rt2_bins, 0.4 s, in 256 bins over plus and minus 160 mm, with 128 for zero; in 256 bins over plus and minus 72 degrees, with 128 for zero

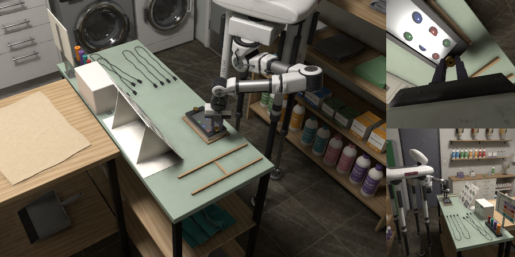R 536 17 56, -1 0 -100, -47 88 0, 22. Base. Camera 1764 594 1287, -64 -36 -68, -51 86 2

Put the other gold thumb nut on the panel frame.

0 129 128 128 127 128 41 254 128 128 128
